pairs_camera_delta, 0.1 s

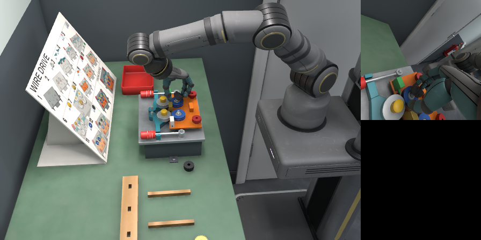R -10 -73 1062, 1 76 65, 87 -32 36, 34, tips 13 16 104, 20 63 105, 6 63 105. Base. Camera 1583, 0 -76 -66

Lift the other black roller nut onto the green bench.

position x=-1 y=+1 z=+0 rotation rx=-0.2 ry=-0.1 rz=+0.1 grip=-1 thumb thumb_x=+0 thumb_y=+0 thumb_z=+0 index index_x=+0 index_y=+0 index_z=+0 middle middle_x=+0 middle_y=-1 middle_z=+0 | base forward=+0 left=+0 turn_left=+0.0
